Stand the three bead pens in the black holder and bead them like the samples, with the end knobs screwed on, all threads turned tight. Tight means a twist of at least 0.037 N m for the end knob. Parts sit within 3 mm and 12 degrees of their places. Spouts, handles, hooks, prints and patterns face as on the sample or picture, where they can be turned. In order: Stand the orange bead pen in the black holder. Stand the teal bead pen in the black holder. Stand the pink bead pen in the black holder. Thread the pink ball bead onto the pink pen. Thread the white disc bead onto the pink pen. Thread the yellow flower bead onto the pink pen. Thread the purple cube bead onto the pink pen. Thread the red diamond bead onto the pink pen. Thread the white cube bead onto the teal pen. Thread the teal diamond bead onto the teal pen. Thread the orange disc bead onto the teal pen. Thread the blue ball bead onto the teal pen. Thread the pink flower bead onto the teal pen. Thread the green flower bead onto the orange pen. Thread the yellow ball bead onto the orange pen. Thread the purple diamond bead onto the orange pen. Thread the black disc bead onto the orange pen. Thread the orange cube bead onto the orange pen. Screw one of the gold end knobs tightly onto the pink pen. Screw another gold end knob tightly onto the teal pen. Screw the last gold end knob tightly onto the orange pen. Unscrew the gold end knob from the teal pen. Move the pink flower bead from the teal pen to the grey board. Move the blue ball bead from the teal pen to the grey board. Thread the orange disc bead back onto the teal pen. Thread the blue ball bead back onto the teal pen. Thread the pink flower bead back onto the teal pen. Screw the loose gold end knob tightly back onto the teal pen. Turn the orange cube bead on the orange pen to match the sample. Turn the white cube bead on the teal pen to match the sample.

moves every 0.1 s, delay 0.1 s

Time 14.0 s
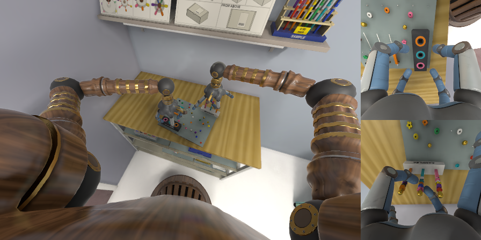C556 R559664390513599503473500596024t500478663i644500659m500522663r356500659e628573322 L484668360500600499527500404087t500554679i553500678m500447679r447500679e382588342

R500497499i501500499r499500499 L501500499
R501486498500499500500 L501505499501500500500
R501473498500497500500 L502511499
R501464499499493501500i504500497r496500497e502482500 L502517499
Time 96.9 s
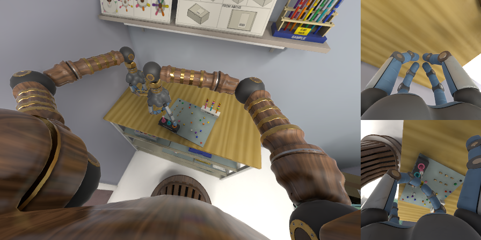C557 R471650363501600500575499566008t500487663i631500668m500514663r369500669e573585340 L426662419500600500587499451019t500520679i520500679m500481679r481500679e368574333

R502499499
R501500499
R501506500500496500500
R503512501500492500500
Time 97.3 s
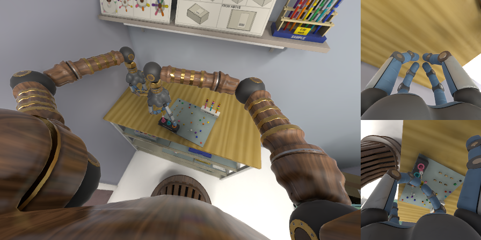C557 R471651363500600500574500567008t500487663i631500668m500514663r369500669e573586340 L425663419500600500587500451019t500520679i520500679m500481679r481500679e367574333

R503511501
R502507500
R501506498
R501507498
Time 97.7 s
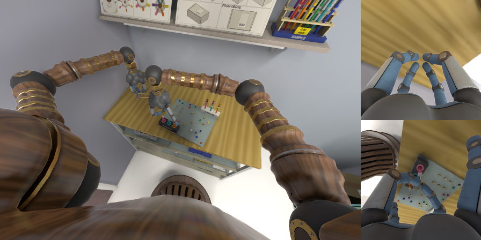C557 R472655364500600500570500571008t500487662i631500668m500515663r369500669e573589339 L425663419500600500587500451019t500520679i520500679m500481679r481500679e367574333

R501511498
R500515498t500501500i500500501m500496497e498505499
R500514499
R501512499
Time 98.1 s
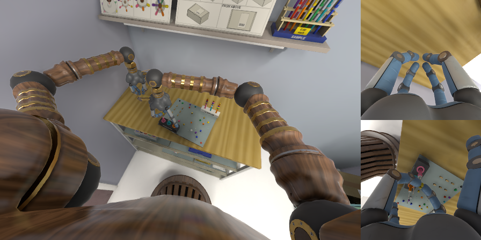C557 R472661364500600500570500571006t500488662i632500668m500513662r369500669e573591339 L425662419500600500587500451019t500520679i520500679m500481679r481500679e367574333

R501508498i499500500m500500501
R501504498t500500499m500502501
Rt500499499i500500499m500503501
Rt500498499m500503500
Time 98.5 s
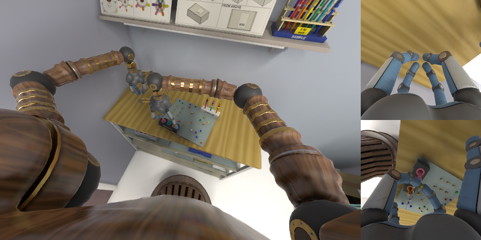C557 R472664364500600500570500571007t500487662i631500669m500514663r369500669e573592338 L425662419500600500587500451019t500520679i520500679m500481679r481500679e367574333

R501499499t500497500m500503500
Rt500495500i503500498m500505500r497500498
Rt500495501i508500495r492500494
Rt500496501i511500492r489500492
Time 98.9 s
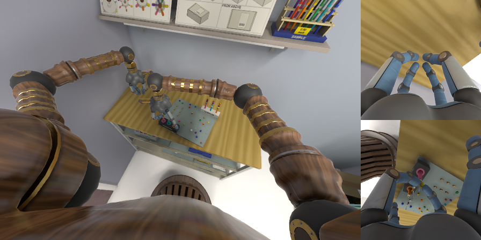C557 R472664364500600500570500571015t500483661i632500667m500518663r367500668e573592338 L425662419500600500587500451019t500520679i520500679m500481679r481500679e367574333

Ri511500493r490500492
Rr493500494
Ri505500497r497500497
Rr495500496
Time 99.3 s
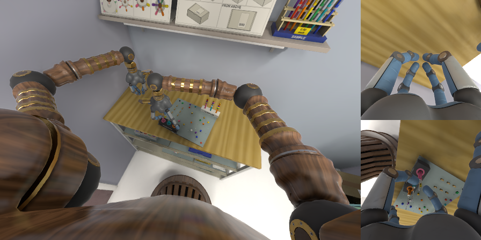C557 R472664364500600500570500571020t500480662i644500659m500520663r359500662e573592338 L425662419500600500587500451019t500520679i520500679m500481679r481500679e367574333

Ri501500499r497500497
Rt500499501r495500496
Rr498500498
Ri503500497
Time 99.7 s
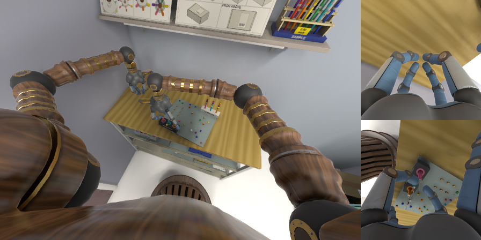C557 R472664364500600500570500571021t500480663i643500660m500520663r355500659e573592338 L425662419500600500587500451019t500520679i520500679m500481679r481500679e367574333

R501498499500499500500
R501489498501497500500
R501477497502496500500
R502467496504489499500e501479505
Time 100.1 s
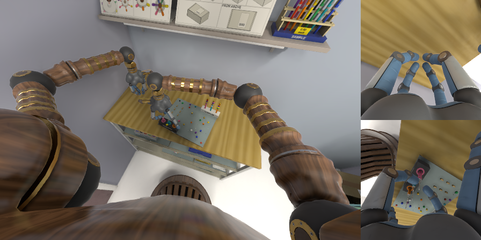C557 R472661364500600501568499573021t500480663i643500660m500520663r354500658e574590339 L425662419500600500587499451019t500520679i520500679m500481679r481500679e367574333

R502463494506481498500e502473506
R503473491507474496500e500476505
R503489490508469494500e497480504
R503497490509466492500
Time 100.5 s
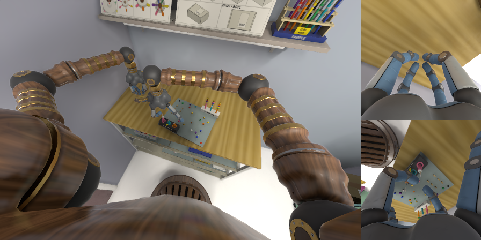C557 R473648362503599511540489591021t500480663i643500660m500520663r354500658e575579341 L425662419500600500587500451019t500520679i520500679m500481679r481500679e367574333

R503499490509465491500
R503500489509465489500e494481503
R504500489509466488500e492478503
R504499489508467486500e491477503
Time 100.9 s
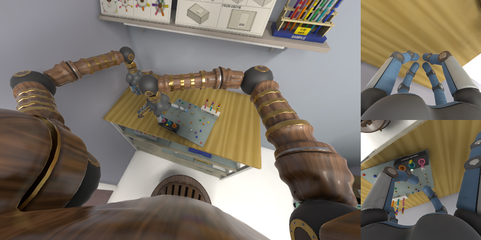C557 R474648358507596528485473595021t500480663i643500660m500520663r354500658e573570342 L425662419500600500587499451019t500520679i520500679m500481679r481500679e367574333

R504499489507467485500e487478502
R503499490507467483500e484477502
R503500490507468482500e482478501
R503509489507470481500e477483500
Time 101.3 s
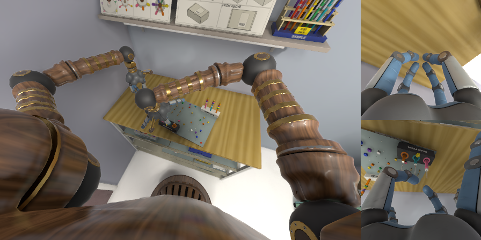C556 R476648355511589544433473570021t500480663i643500660m500520663r354500658e566559343 L425662419500600500587500451019t500520679i520500679m500481679r481500679e367574333

R504519490506471480500e475488500
R503534491505475481500e473502500
R502545492504480485500e472515499
R502545494503487490500e478522499 Le502504501
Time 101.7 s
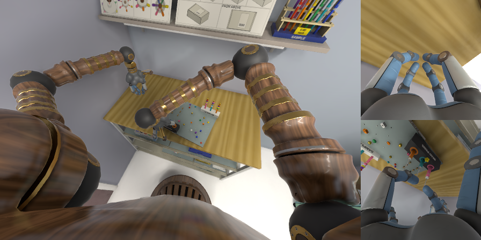C556 R477660352514581557406493533021t500480663i643500660m500520663r354500658e554560343 L425663419500600500587499451019t500520679i520500679m500481679r481500679e368575333

R502533497501494495500e488518499
R502519497500498498500
hold
R501499499500500500500
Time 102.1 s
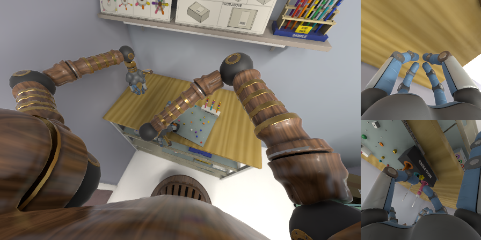C557 R477671351515578560403500524021t500480663i643500660m500520663r354500658e550563342 L426661419500600500587500451019t500520679i520500679m500481679r481500679e367573333

hold
hold
hold
R501503500502498500500
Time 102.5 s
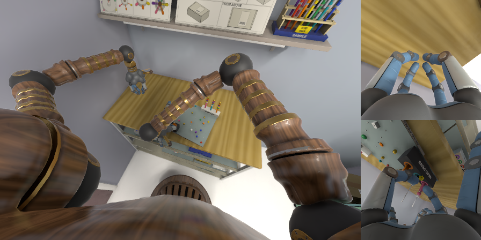C556 R477671351515579560403500524021t500480663i643500660m500520663r354500658e550563342 L425661419500600500587500451019t500520679i520500679m500481679r481500679e367574333

R502507502503497500500
R502509503502498500500
R502508505
R502507506
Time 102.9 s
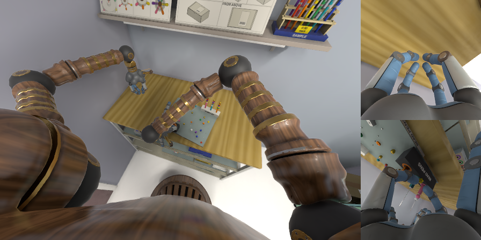C556 R478675353513577563402500521021t500480663i643500660m500520663r354500658e550566342 L425661419500600500587500451019t500520679i520500679m500481679r481500679e367574333

R502506505t500503500i503500497m500497500
R502504502t500505500m500495500
R501501500t500505500
Rt500505500i503500497m500495500
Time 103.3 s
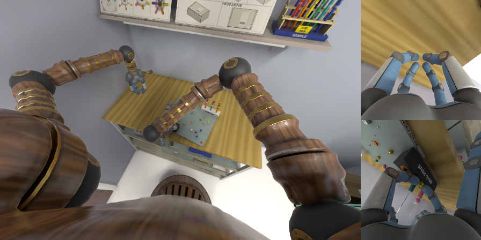C557 R478677355513577563402500521013t500484663i643500661m500517663r354500658e551567342 L425661419500600500587500451019t500520679i520500679m500481679r481500679e367574333

Rt500502498i503500498m500497498r501500501
Ri499500500m500497497r506500505
Rt500503498i498500502m500495497r507500506
Ri494500505r508500506
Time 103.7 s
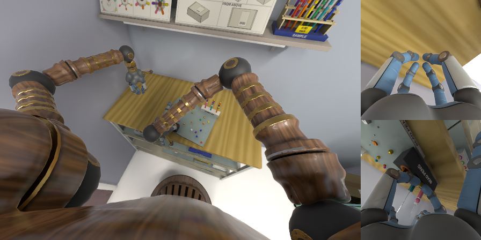C556 R478677355513577563402500521008t500486662i642500661m500514661r358500661e551567342 L425661419500600500587500451019t500520679i520500679m500481679r481500679e367574333

R501498498i492500506m500498500r507500505
R501496498t500500501i505500496m500501502r494500495
Rt500500501i506500495m499500500r493500494
Rt500499501i509500493m500501501r491500493
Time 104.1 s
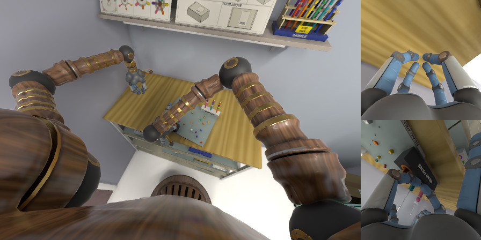C556 R478676354513577563402500521005t500487662i643500660m500512662r358500661e551566342 L425661419500600500587500451019t500520679i520500679m500481679r481500679e367574333

Rm500501501
R500497497
R500494495t500498500m500502501
R500492493t500493500m500507500
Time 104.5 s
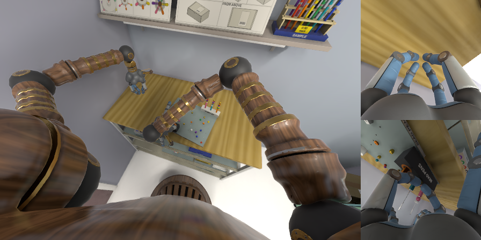C557 R478675354513577563402500521007t500487663i646500658m500513663r354500657e551566342 L425661419500600500587500451019t500520679i520500679m500481679r481500679e367574333

R500491492m500507500
R499492493
R499493494
R500495496
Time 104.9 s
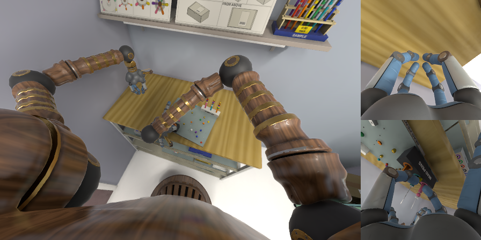C556 R477672351513577563402500521020t500480663i646500658m500520663r354500657e550565342 L425661419500600500587500451019t500520679i520500679m500481679r481500679e367574333

hold
hold
R501486499499502502500t500501500m500499500
R501470500497505504500m500498499e514482502 Le502501502
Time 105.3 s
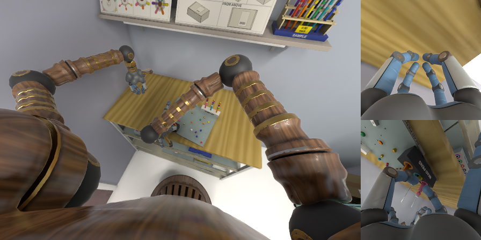C557 R477669351513577562403498522020t500480663i646500658m500520663r354500657e552563342 L426661419500600500587499451019t500520679i520500679m500481679r481500679e368574333

R502456501494510509500t500502499i496500503m500497498r503500503e526475502
R502448503491516514500t500501500i499500500m500499500r501500500e537478501
R502450504487522517500t500501499i497500503m500498499r503500502e542488500
R503459505485526517500t500500501i503500498m500500501r499500499e540500499
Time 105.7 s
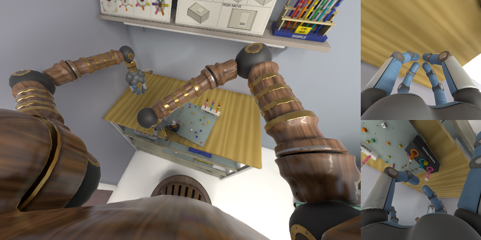C556 R478649352510587548412485545017t500482662i644500659m500518662r356500659e566555343 L426661419500600500587499451019t500520679i520500679m500481679r481500679e367573333

R502471507484529516500t500501499i497500503m500498499r503500502e532510498
R502485507483531515500r505500504e526520499
R502495507482531513500t500500501i502500498m500500501r498500499e521524498 Le503500502
R502505506483530510500t500500501i505500496e515526498
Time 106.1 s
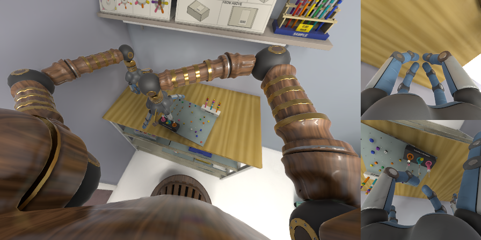C556 R478641354504598520446486583015t500482662i640500663m500516661r359500661e579561342 L425661419500600500587500451019t500520679i520500679m500481679r481500679e367573333

R503525505485526507500i505500496e508534498
R502540505488520505500i504500496e504537497
R502552503493511503500e500538496
R501554500498504501500e498535495
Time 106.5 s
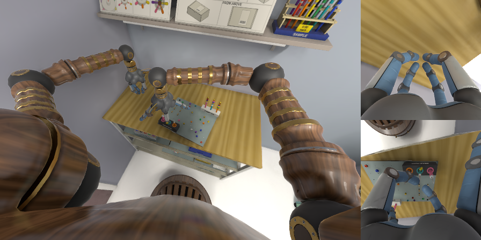C557 R478657356500600500475500597016t500482663i643500660m500517663r354500657e581576340 L425661419500600500587500451019t500520679i520500679m500481679r481500679e367573333

R501545498i504500496e496528496
R501530498i503500497e498518497
R501514499e498507499
R501504499
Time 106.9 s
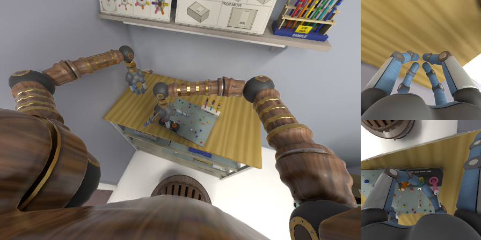C557 R479672356500600500476500597016t500482663i642500661m500517663r354500657e580584339 L425661419500600500587500451019t500520679i520500679m500481679r481500679e367573333

Ri503500497
hold
Ri503500497
R500501499500503500500i503500497
R499504499500506500500i503500497
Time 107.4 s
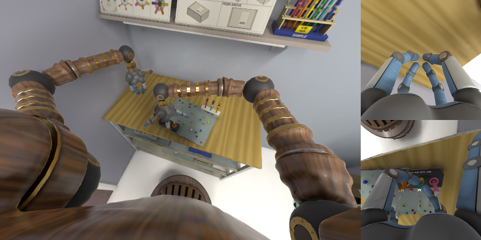C557 R478672356500600500478500597016t500482663i640500663m500517663r354500657e580584339 L425661419500600500587500451019t500520679i520500679m500481679r481500679e367574333

R500507499i503500497
R501508499i503500497
R501508499i503500497
R501507499t500503500i508500493m500497500
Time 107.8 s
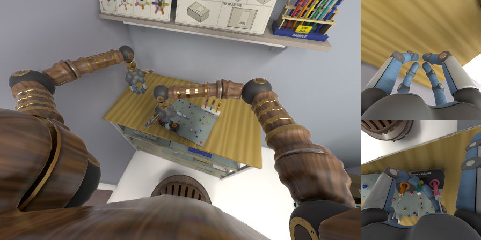C557 R478676356500600500481500598016t500482663i637500665m500517663r354500657e579587339 L425661419500600500587500451019t500520679i520500679m500481679r481500679e367574333

R501504499t500505500m500495500
Rt500505500
R500500499t500505500m500495500
Rt500505500m500495500
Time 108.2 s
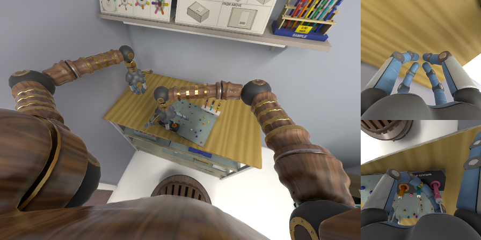C557 R478677356500600500481500598006t500487663i643500661m500513663r354500657e579588339 L425661419500600500587500451019t500520679i520500679m500481679r481500679e367574333

Rt500500499m500499500
R501499498t500501498i501500499m500497496r503500503
Ri499500501r506500505
Rt500503499i497500502m500495497r506500506
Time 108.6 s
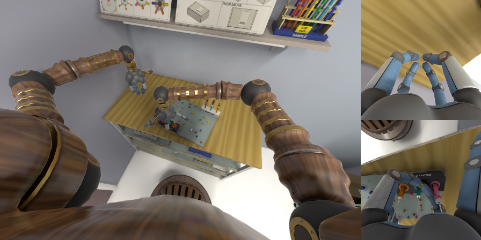C557 R478677356500600500481500598004t500488662i642500661m500512662r356500659e579588339 L425661419500600500587500451019t500520679i520500679m500481679r481500679e367574333

Ri497500502m500496499
Rr505500504
R500497499i495500504r503500502
R500494499i493500505m500496497
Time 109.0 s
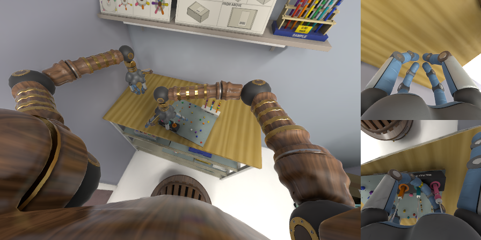C557 R478677356500600500481500598004t500488663i638500664m500512664r364500666e579588339 L425661419500600500587500451019t500520679i520500679m500481679r481500679e367574333

R500484498
R500472498e501485503
R501457499500501500500e501475505
R501447499500502500500e504473504
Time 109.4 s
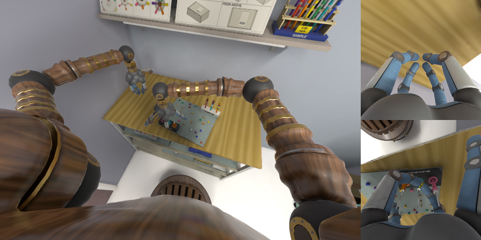C557 R478665356500600500481500598004t500488663i632500668m500512663r367500668e580581340 L425661419500600500587500451019t500520679i520500679m500481679r481500679e367574333

R501450499500503500500e503477503
R502459500500504500500e500479503
R508475506500505500500
R516490514500505500500
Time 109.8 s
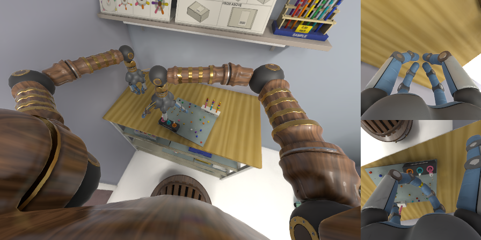C556 R479647357499600501487499599004t500488663i632500668m500512663r367500668e583571341 L425660419500600500587500451019t500520679i520500679m500481679r481500679e367573333

R527508523499505500500
R535521530499506500500
R536530532500505500500e520515493
R534535530501504500500e517515493
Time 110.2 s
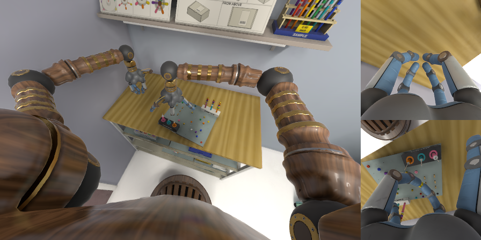C557 R492655370499600499495501600004t500488663i632500668m500512663r367500668e592576338 L425661419500600500587500451019t500520679i520500679m500481679r481500679e367573333

R532539528501504500500e514517493
R530542526501503500500
R527542524501503500500
R524542520
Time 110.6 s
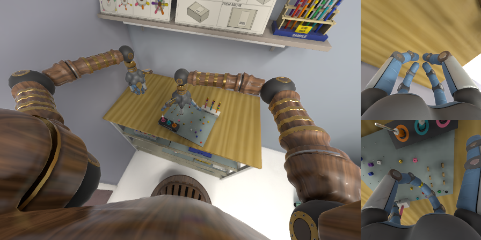C557 R506674382500600499501501600004t500488663i632500668m500512663r367500668e597585335 L425661419500600500587500451019t500520679i520500679m500481679r481500679e367574333

R516535512501501500500e499517496
R508526505501501500500
R502515501
R500508499
